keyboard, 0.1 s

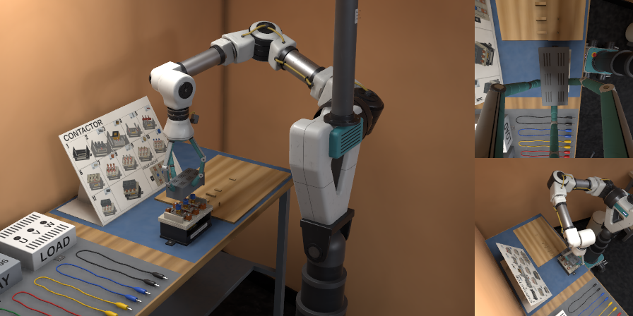R -148 893 1749, 0 100 1, 50 1 -87, 59, tips 0 -35 199, 33 19 199, -30 18 199. Base. Camera 1886, 1 42 91, 100 -2 0

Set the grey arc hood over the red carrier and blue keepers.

> d1 f2 x15
